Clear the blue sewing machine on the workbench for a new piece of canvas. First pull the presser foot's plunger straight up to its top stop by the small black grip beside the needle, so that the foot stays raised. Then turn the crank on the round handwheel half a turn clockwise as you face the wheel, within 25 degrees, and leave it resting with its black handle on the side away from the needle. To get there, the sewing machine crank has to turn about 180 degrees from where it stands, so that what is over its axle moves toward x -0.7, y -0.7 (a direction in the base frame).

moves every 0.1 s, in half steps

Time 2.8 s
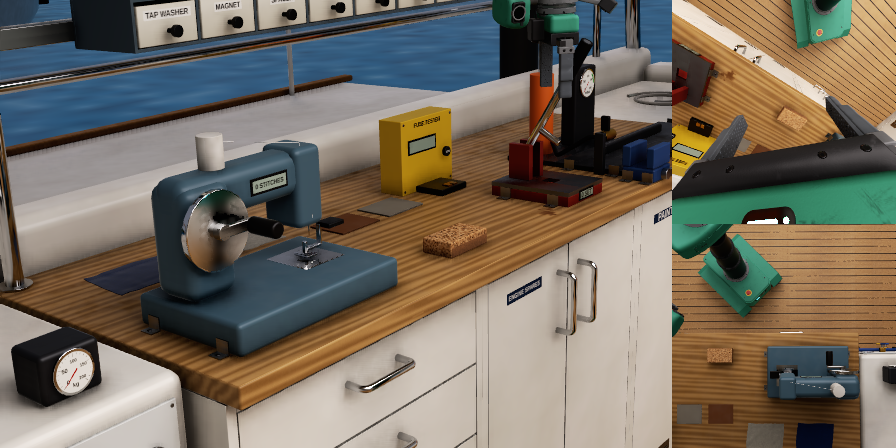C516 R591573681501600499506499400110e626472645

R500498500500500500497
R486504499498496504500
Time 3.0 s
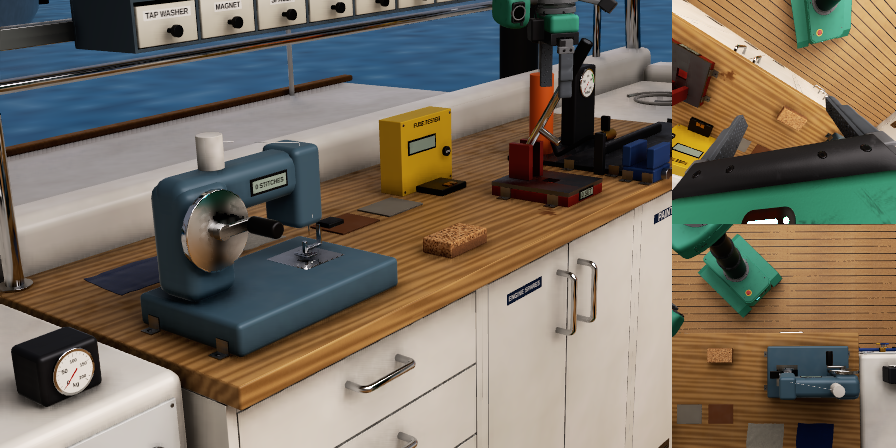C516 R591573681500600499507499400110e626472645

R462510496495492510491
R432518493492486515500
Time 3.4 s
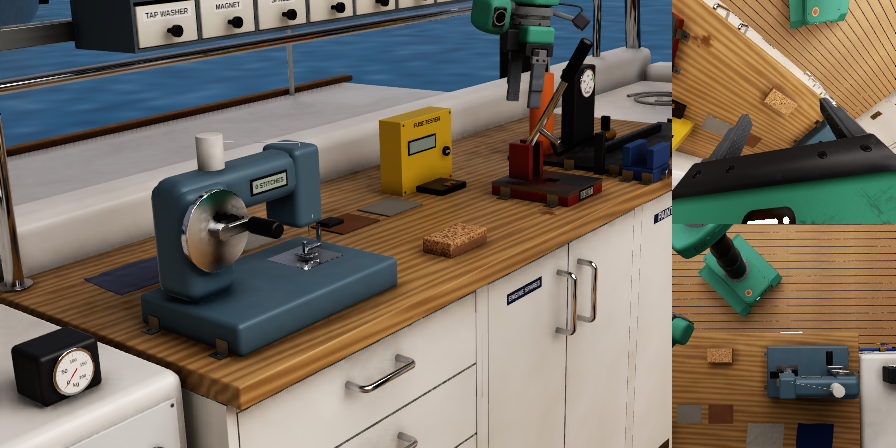C516 R574578679488599492519494402095e622477652

R399530488487478528494
R397532487487478528500
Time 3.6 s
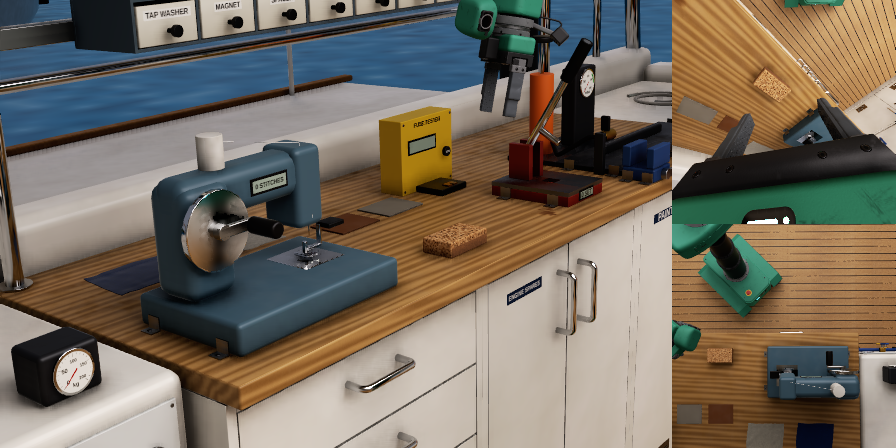C516 R566581678482597487526492404089e619483657

R396532485490478528495
R396532482490478528500
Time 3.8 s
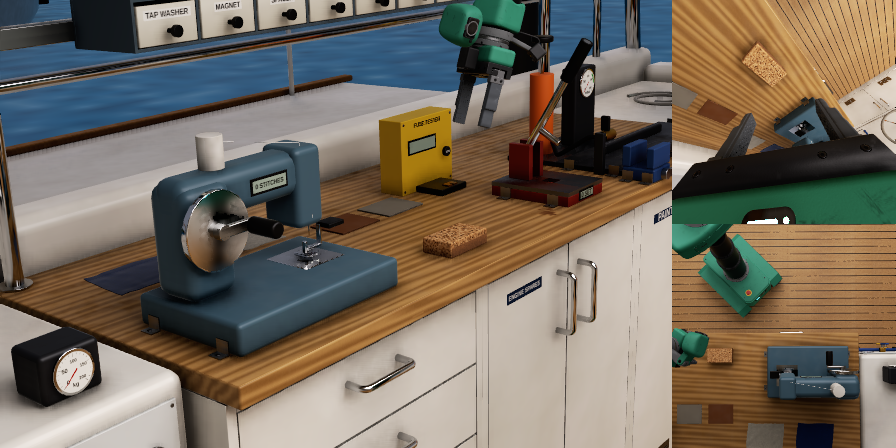C516 R552586676472594479537490408084e614489662

R396532482488478529494
R398534481488476529500
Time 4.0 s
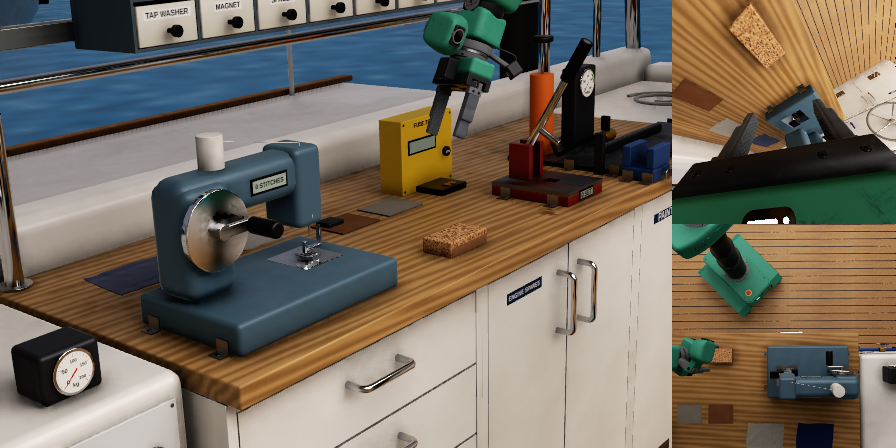C516 R540589674465589471546489412078e609496665

R399536480488478529494
R401536476488478529500
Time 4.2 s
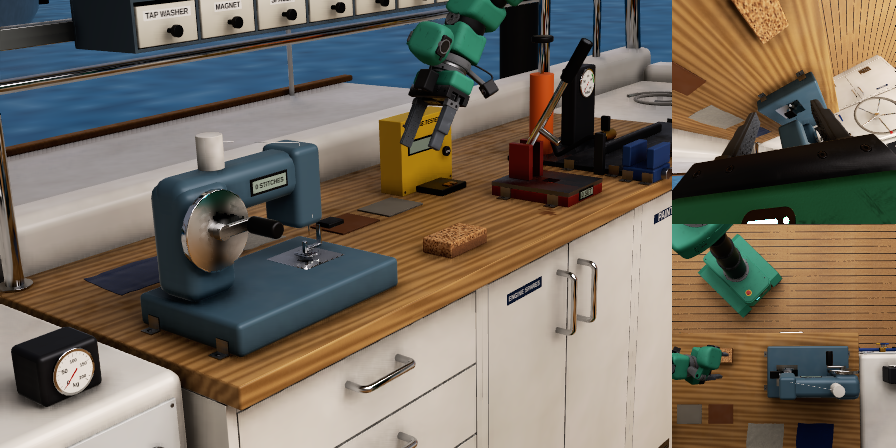C516 R529594671460584463555489417072e602505668

R404538473490478528494
R407540470490480528500e429582496
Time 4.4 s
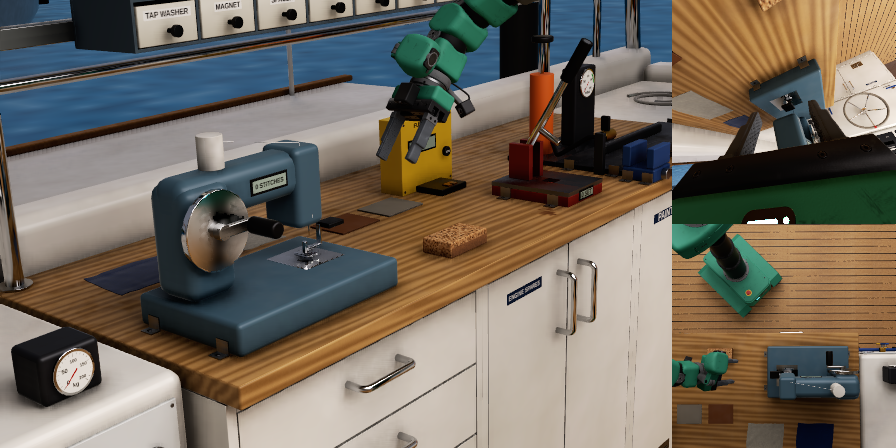C516 R519598668455578456563492422066e594515667

R407542468491480529496e426582498
R420540467491480526500e435578499
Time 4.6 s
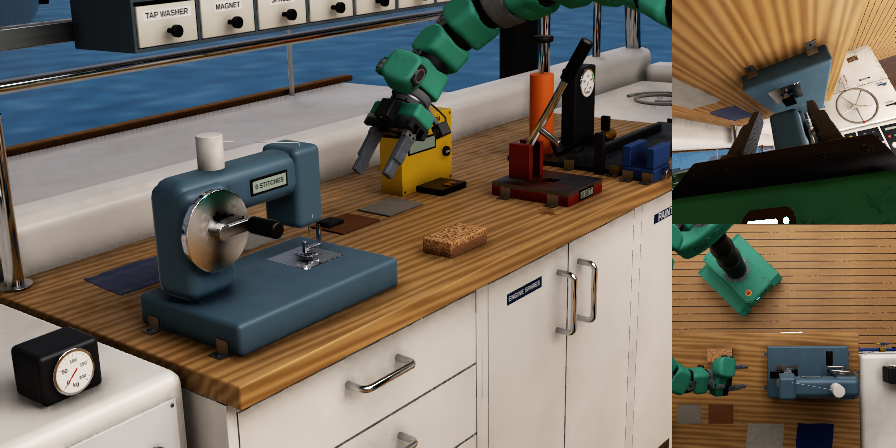C516 R511602666452573451568494427062e586524667

R434536462492482524500
R451530469492488518500
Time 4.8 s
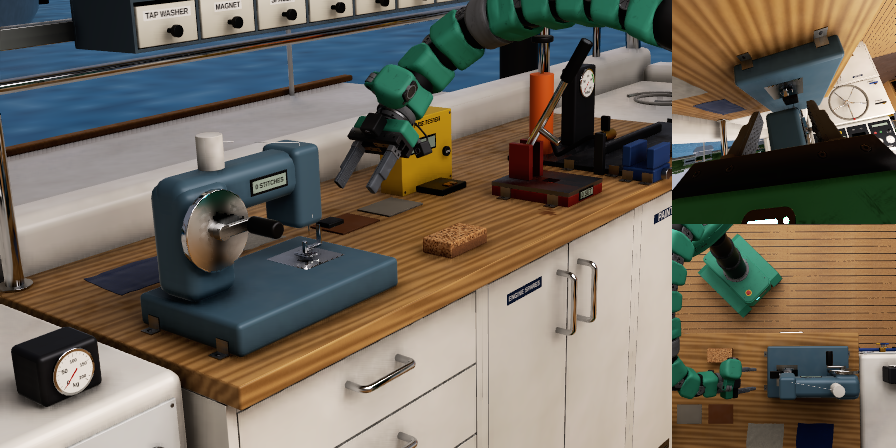C516 R502607661450566443574498433062e579533667

R467522475496494511500
R483514483500498506500
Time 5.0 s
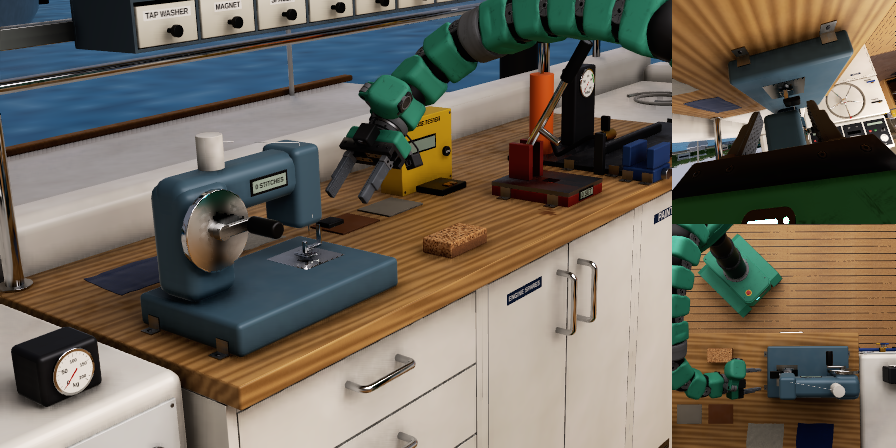C516 R500609659450564442575499434062e576538665

R493500493500500503497
R500496500500500503497
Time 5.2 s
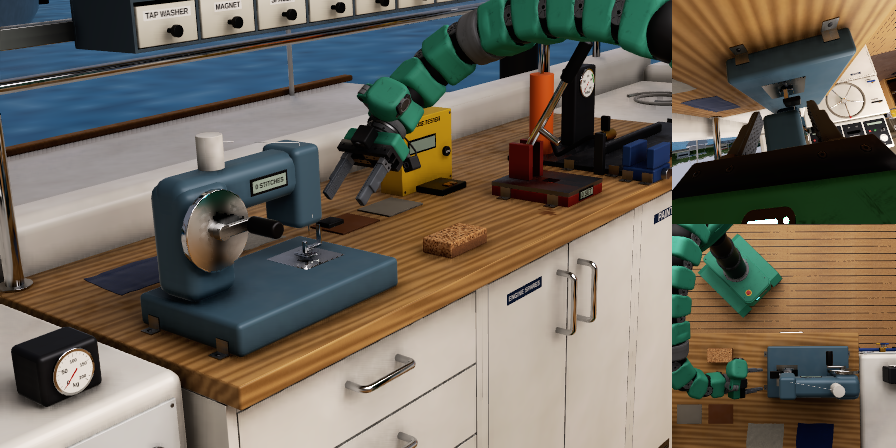C516 R499610658450563441575499434062e575539665

R501496501500500503497
R501498501500500500500
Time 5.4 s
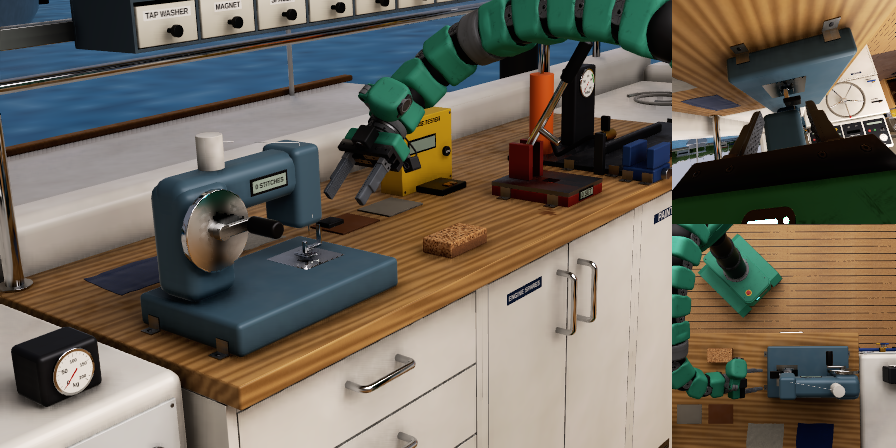C516 R499610658449563441576500434059e576539665

hold
hold
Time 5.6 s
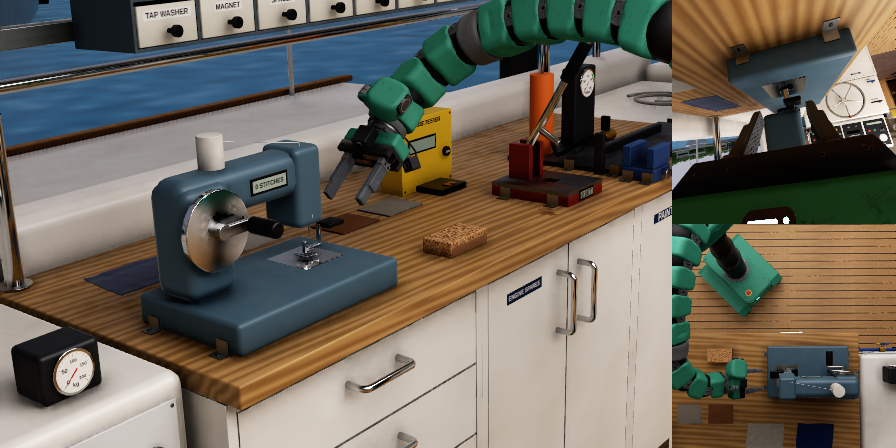C516 R499610658449563441576500435059e575539665

hold
hold
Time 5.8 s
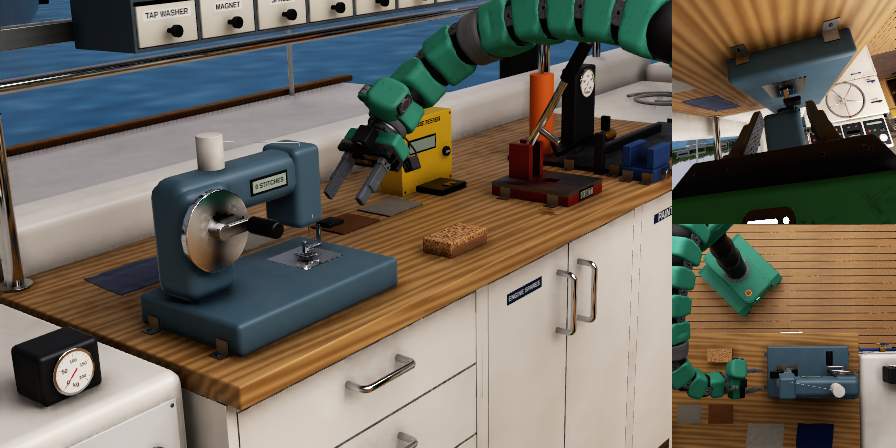C516 R499610658449563441576500435059e575539665

R503494500
hold
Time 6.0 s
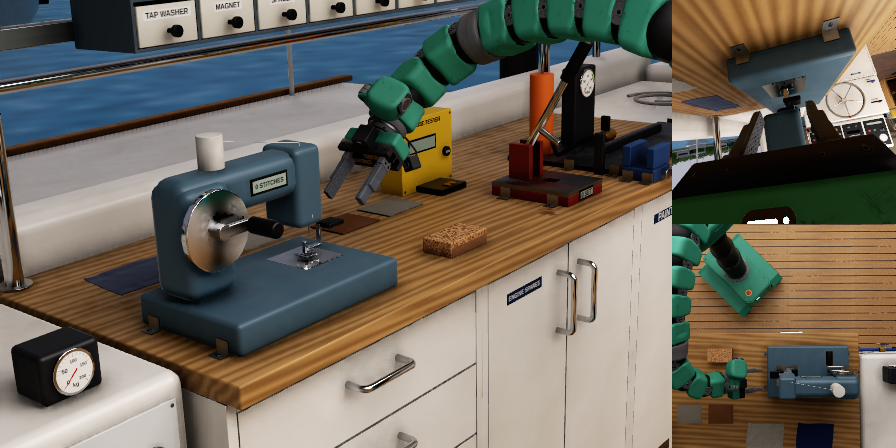C516 R499610658449563441576500434059e575539665

hold
hold
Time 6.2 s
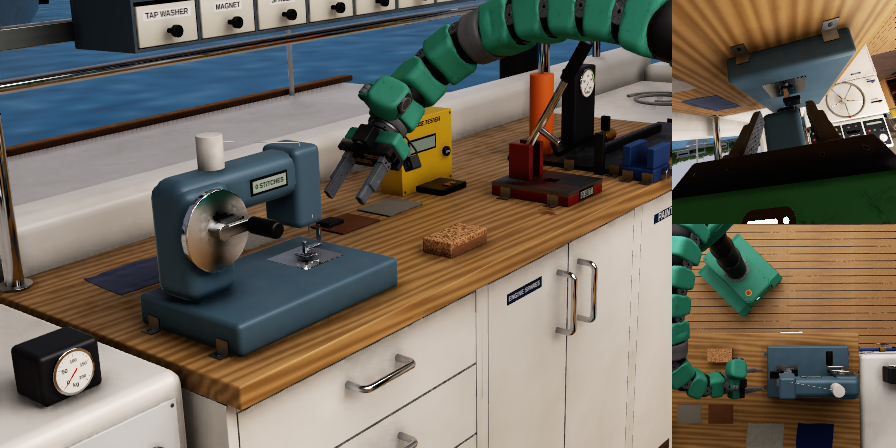C516 R499610658449563441576500435059e576539665

R493506480500500500494
R484518461500502500485
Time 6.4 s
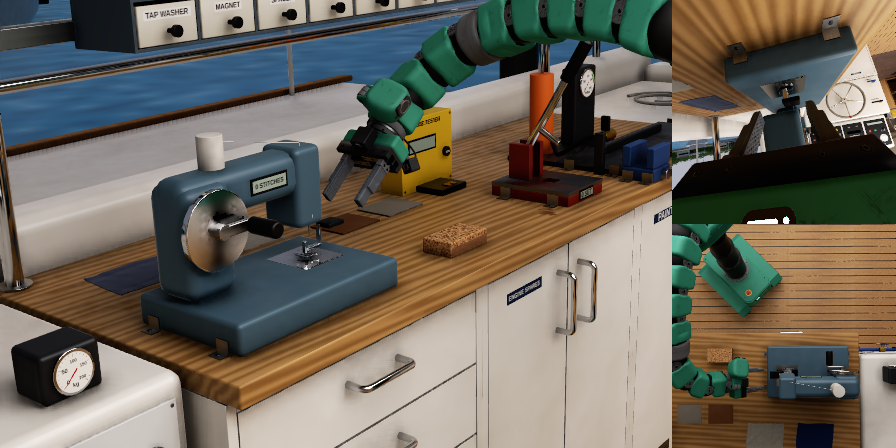C516 R498611655449563442575500434059e575539664

R478528448
R477530450500500500489
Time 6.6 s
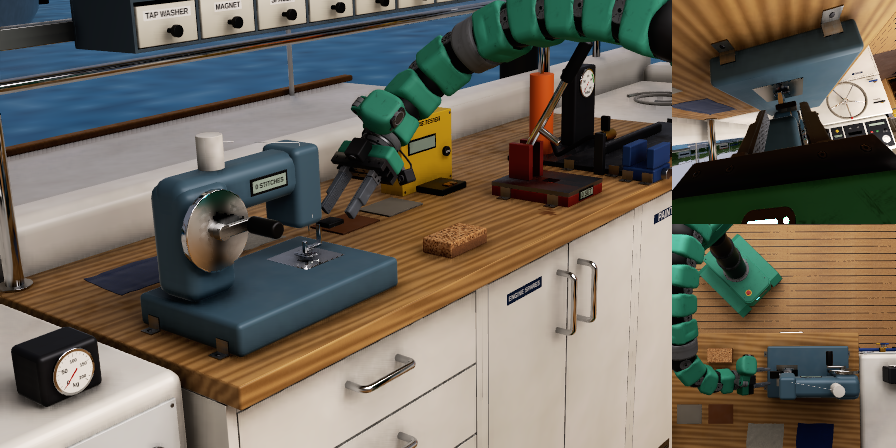C516 R496614651449563442575500434044e573540661

R477524462
R483518475
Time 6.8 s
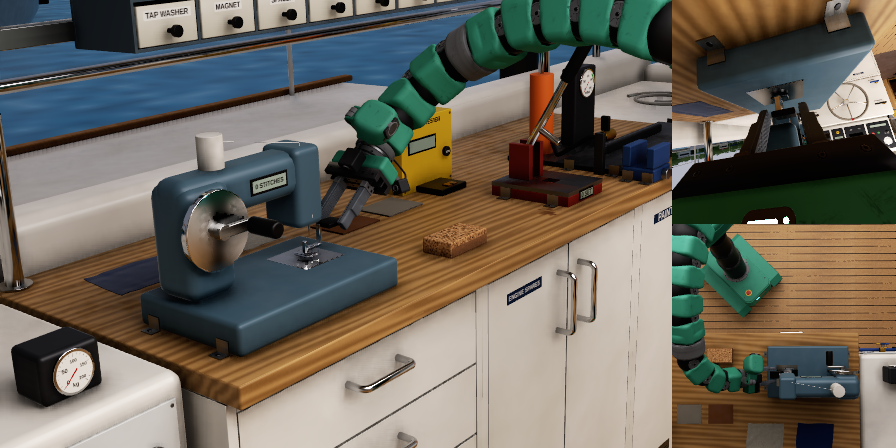C516 R493618646449563442575500434040e570542658

R491508487
hold
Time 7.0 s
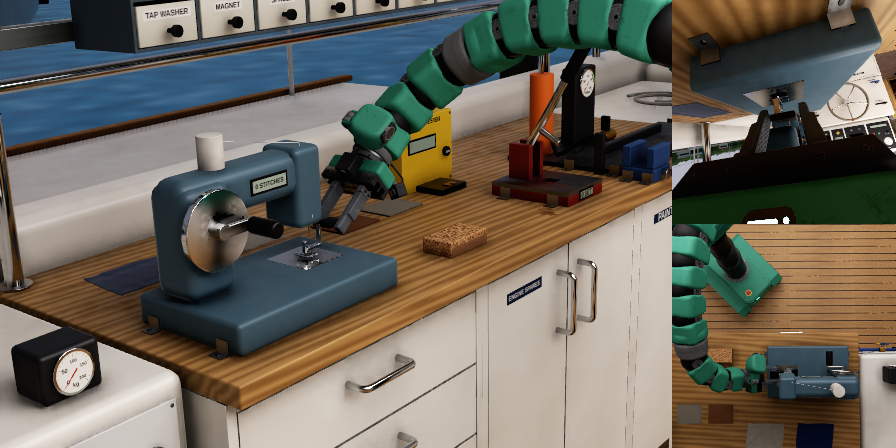C516 R492618645449563442575500434040e569543657

R503498500
R503498500500500500481
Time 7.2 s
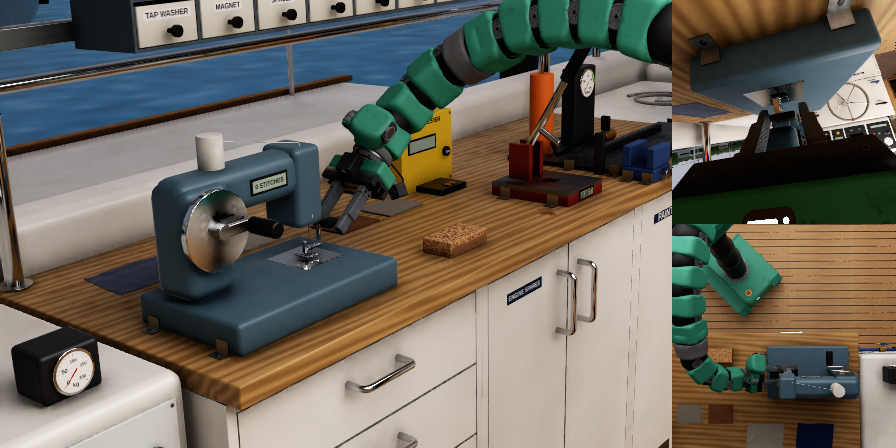C516 R492618645449563442575500434040e569543657

hold
hold
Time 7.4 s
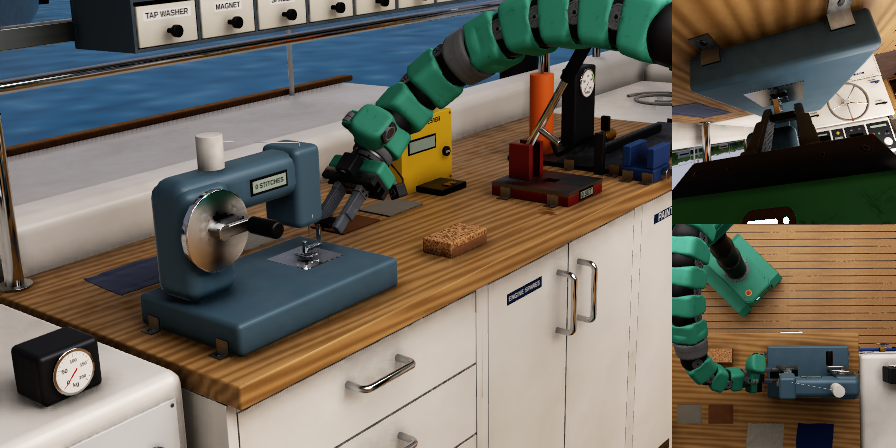C516 R492618645449563442575500434030e569543657

hold
R501496499
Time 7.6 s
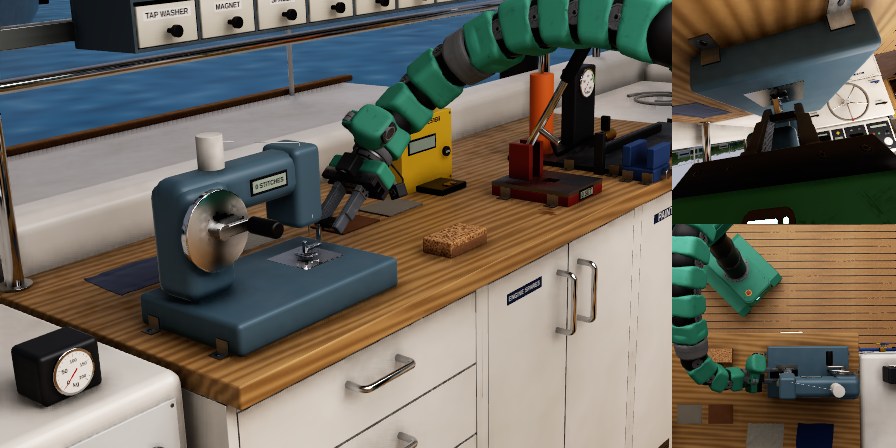C516 R492618645449563442575500434030e569543657

R501488499
R501478499
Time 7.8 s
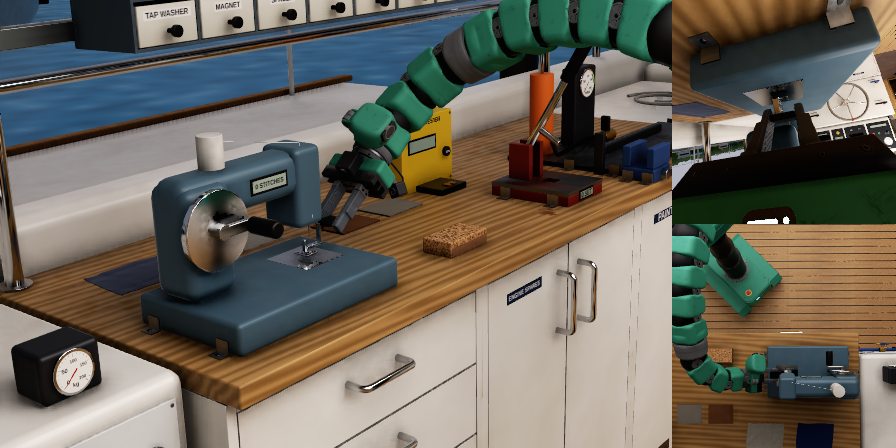C516 R492618645449563442575500434030e569543657

R501470499
R501470499
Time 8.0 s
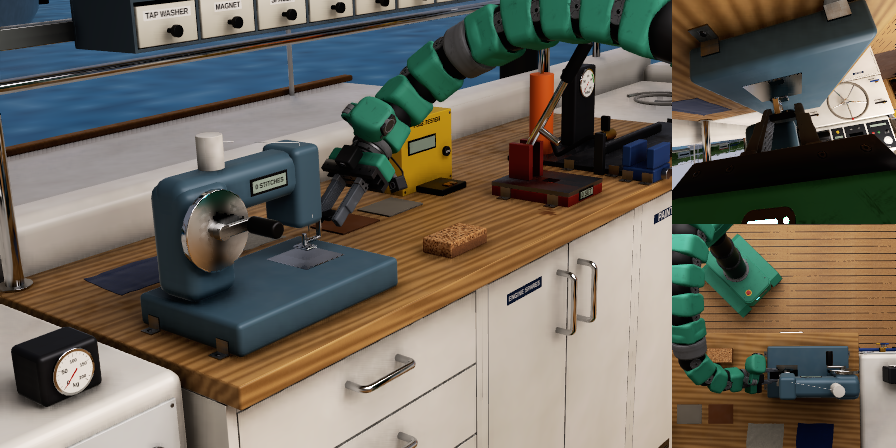C516 R492615645449563442575500434030e570541657

R501474499
R501480499
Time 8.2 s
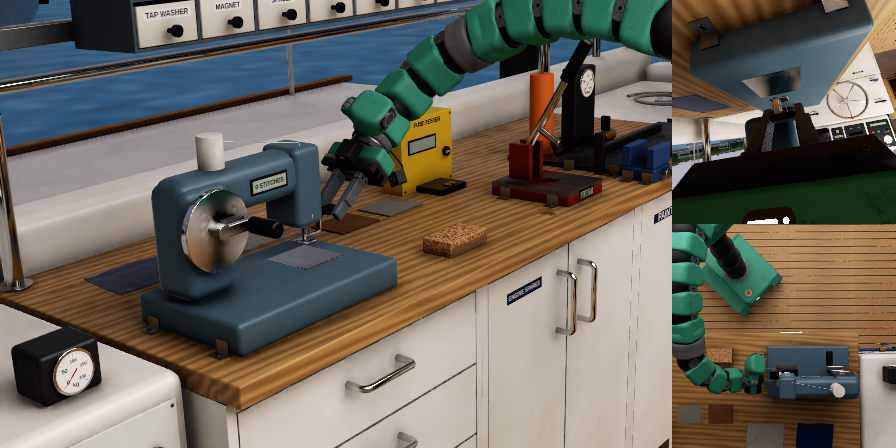C516 R492613645449563442575500434030e570539657

R501484499
R501488499
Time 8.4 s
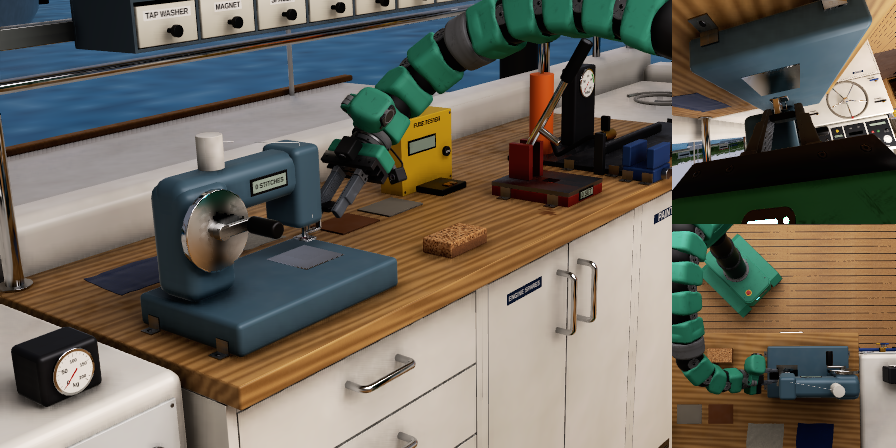C516 R492612645449563442575500434030e570538657

hold
hold
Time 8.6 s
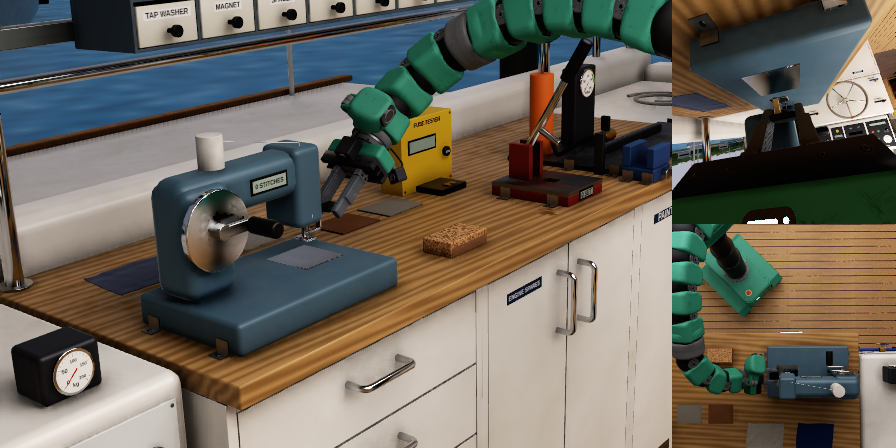C516 R492612645449564442575500434030e570538657

R503496500500500500500
hold
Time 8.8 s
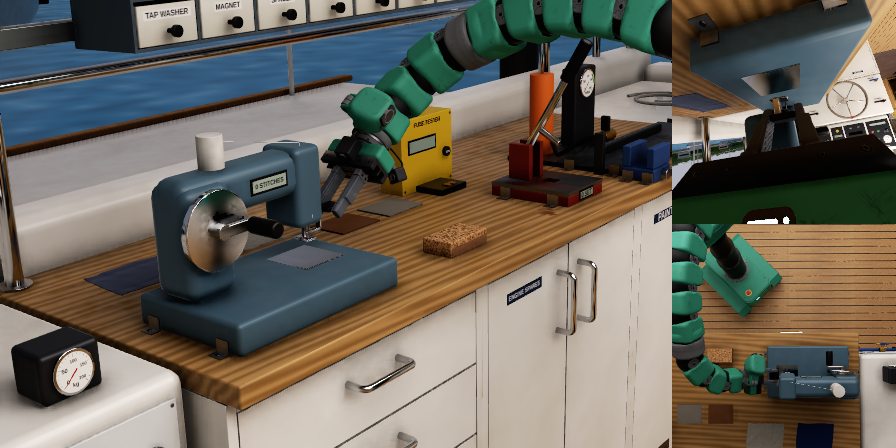C516 R492612645449564442575499434030e570538657

hold
hold
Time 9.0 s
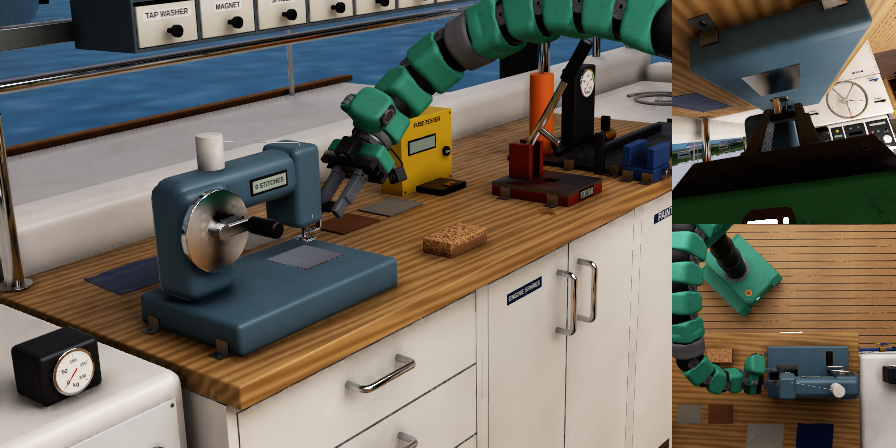C516 R492612645449564442575499434030e570538657

hold
hold
